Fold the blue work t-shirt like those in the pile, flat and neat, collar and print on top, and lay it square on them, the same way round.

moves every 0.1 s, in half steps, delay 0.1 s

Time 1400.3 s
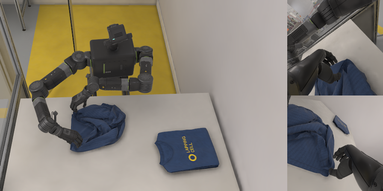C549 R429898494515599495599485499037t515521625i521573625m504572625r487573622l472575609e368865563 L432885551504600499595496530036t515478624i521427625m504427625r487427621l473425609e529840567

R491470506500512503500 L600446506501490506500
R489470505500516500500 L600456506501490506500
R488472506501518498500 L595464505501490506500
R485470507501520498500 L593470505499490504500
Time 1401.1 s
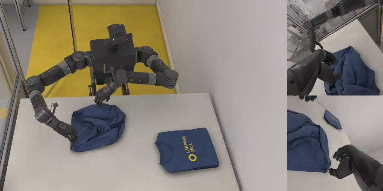C549 R423888496513599494596486476037t515521625i521573625m504572625r487573622l472575609e362860569 L469870552496600498590504543036t515478624i521427625m504427625r487427621l473425609e567837575

R481474513501520498500 L595480505496490505500e582504554
R478476514503520500500 L595482505496490505500
R475476514502520501500 L596484503499490504500
R475476517502518501500 L596486503499490504500
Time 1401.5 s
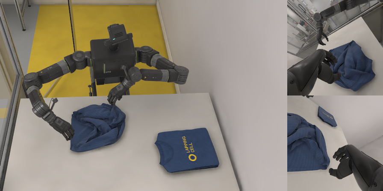C549 R419883498513599493592486463037t515521625i521573625m504572625r487573622l472575609e358859574 L487867552493600495587508549036t515478624i521427625m504427625r487427621l473425609e584838586

R477478515501518498500 L593490505498490503500
R478482516501516498500 L585492505498490503500
R479484515501514498500 L578494505498492503500
R481486513502512501500 L569494503498494503500e537512554
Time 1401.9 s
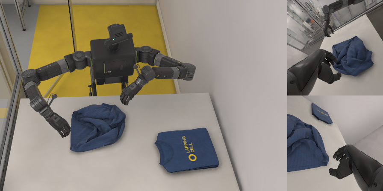C549 R414879501512599492587486453037t515521625i521573625m504572625r487573622l472575609e354857579 L505865553491599493583512555036t515478624i521427625m504427625r487427621l473425609e597843599

R485488511502510501500e490490517 L559496503499494502500e530508547
R487490511500508500500 L550496502e523506539
R489490509500508500500 L540498502499496502500
R491494509500506500500 L532498503
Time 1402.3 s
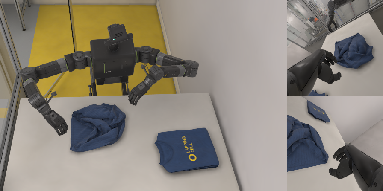C549 R410877502512599492583486447037t515521625i521573625m504572625r487573622l472575609e351856583 L516864553489599492581513557036t515478624i521427625m504427625r487427621l473425609e603845609

R496496505 L520498502
hold
hold
hold
